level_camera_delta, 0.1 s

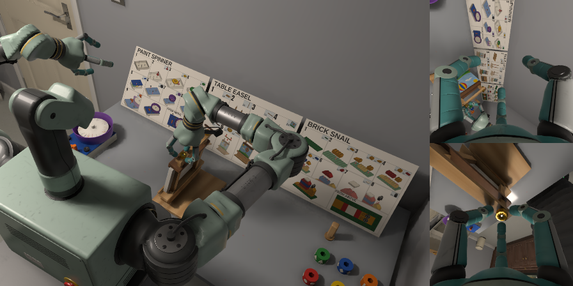R -47 829 794, -18 98 12, -36 5 -93, 33, tips 0 -24 146, 21 12 146, -21 13 147. L -334 627 1000, 50 58 65, -19 -66 73, 82, tips 0 49 147, 42 -24 147, -42 -24 147. Camera 1129, 5 70 71, 100 -7 0

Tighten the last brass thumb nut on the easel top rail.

R500500500512432492500t500500500i500500500m500500500 L500500500500500500499t500501500i500500500m500500500
